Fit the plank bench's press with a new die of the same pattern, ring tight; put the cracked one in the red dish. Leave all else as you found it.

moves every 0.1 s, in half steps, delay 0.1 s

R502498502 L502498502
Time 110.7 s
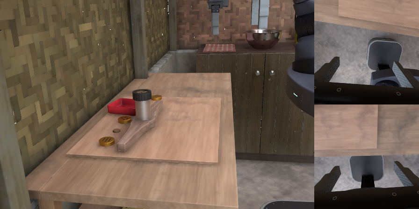C518 R549530540500600500514500599110e618451570 L562519458500600500513500599110e638450439

B501503500
B504511500
B509523500
B514535500
B517544500
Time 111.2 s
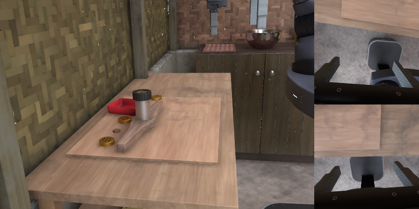C518 R546530535500600500514500599110e616451566 L559518453500600500513500599110e635450435

B520551500
B522557501
B523560501
B524564500
B524562500
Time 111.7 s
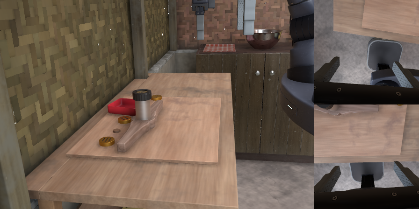C518 R531530507500600500514500599110e602451540 L544519425500600500513500599110e621450409

B523558501
R504498504 B521554501
B518546500
B514538500
B510526500
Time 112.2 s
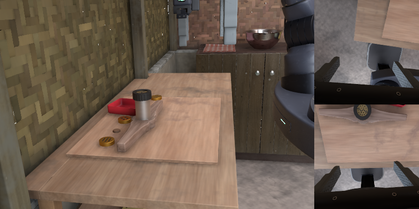C518 R516530480500600500514500599110e586451513 L530519399500600500513500599110e606450382

L504498504 B506515500
hold
hold
hold
hold
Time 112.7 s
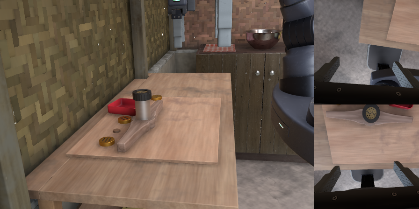C518 R513530476500600500514500599110e583451506 L527518394500600500513500599110e603450375

hold
hold
hold
R488508507500524500474 L485516519500514504460
R475516512500548502464 L467534538501530510460
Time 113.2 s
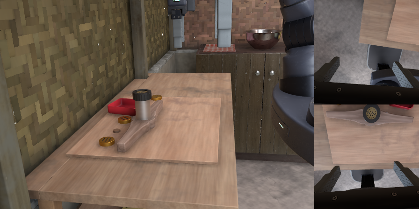C518 R513530476500600500515500599110e582451506 L527519394500600500514500599110e602450375

R467522512500558500500 L451548551503542514460
R469522512500560500500 L446552558505548514460
R469522514500562500500 L444558562507550514470
R469522514500562502500 L442560564509550515500
R469522514500560502500 L442558562511550515500
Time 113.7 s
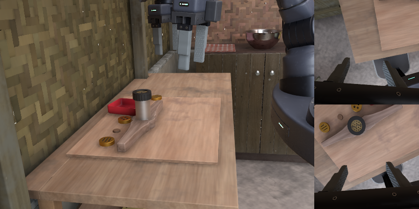C518 R504536479500600500564500577074e576453501 L513533408490599506552500586061e590450377

R469522512500560502500 L442556560511550513500
R469524512500562500500 L440558562511552511500
R469526512500562500500 L440558562513552511500
R471526514500562500500 L442558562515550511500
R471526514500562502500 L442558562515550509500
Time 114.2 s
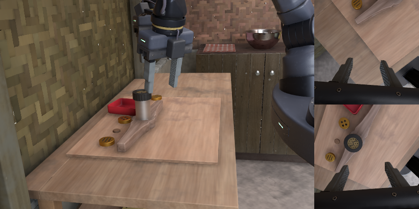C518 R495543482500600500595500532074e569458495 L497548424487597522584499554056e570454380

R473528512500560502500 L444558562515550507500
R473528512500560500500 L444560560515550507500
R475528512500560500500 L446562558516550505500
R477530510500562500500 L448564556516550503500
R478534507500562502500 L451568551516550501500
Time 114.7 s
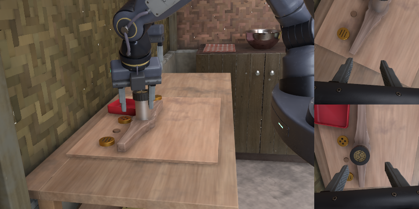C518 R488550485500600500597500477074e562464490 L482565440496592539599499510056e545470380

R483534509500558502500 L459566545514546501500
R486534507500554500500 L468564536514540501500
R490532507500546500500 L478558526512532499500
R496528504500536500500 L489546513506518500500
R500522502500526502500 L496536506502508500500
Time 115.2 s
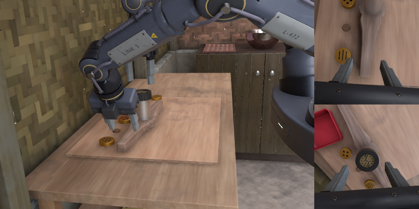C518 R483559487500600500575500434074e556470485 L473582449513587548597499475056e526495383

R502512502500514502500 L500518502
hold
hold
L502498502
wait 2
L504498502
R504496502 L504496502
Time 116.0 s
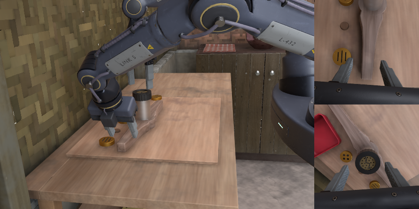C518 R483562487500600500569500428074e555472484 L472585449514586548596500473056e524499384

L504496502
hold
hold
hold
R504514500500512500500 L502512500500502500500
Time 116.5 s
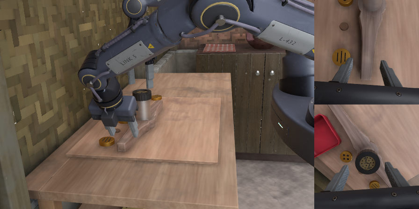C518 R483562487500600500569500428074e556471484 L473585450514586548596500473056e524499384

R506528500500524500500 L502524500
R506534500500530500500 L502528500
R504530502500530500500 L502524500500502502500
R504526502500522500500 L504518502
R502520502500510500460 L504514502500500500460
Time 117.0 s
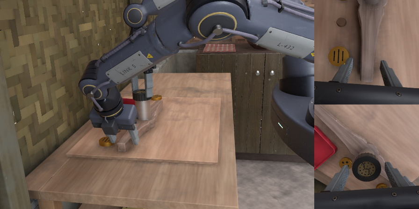C518 R484569487500600501552500415074e554474481 L473591449514586548596500471056e523502384

R502510502500504500460 L502508502500500500460
R502504500500500500460 L502504500500500500460
hold
R502500500500500500460
R502500502500500500460 L502498502500500500460
